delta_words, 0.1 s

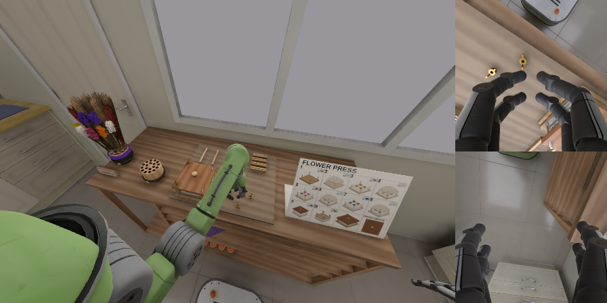R 585 602 -23, 0 100 0, 3 0 100, 126, tips 18 -74 147, 18 74 147, -18 74 147, -18 -74 147. L 29 632 367, -1 100 0, -96 -1 -27, 14, tips 18 15 146, 18 -15 146, -18 -15 146, -18 15 146. Base. Camera 755, 0 70 72, 100 0 0

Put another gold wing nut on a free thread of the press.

R right 0i500500500m500500500r500500500 L right 22 down 28 near 6 cw 2 close 1t500500500i500500500r500499500 B500500500
